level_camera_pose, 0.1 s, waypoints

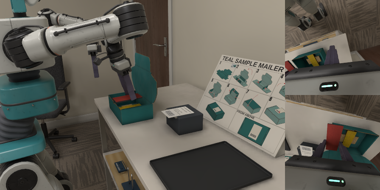R -71 332 972, 24 97 10, -40 0 92, 54. L -266 301 1239, 4 100 -6, -18 6 98, 0. Base. Camera 462, -2 33 95, 100 5 0
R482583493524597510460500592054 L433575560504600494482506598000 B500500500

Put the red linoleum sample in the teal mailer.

R481583500523596513455499589044 L434575560504600494482506598000 B500499500
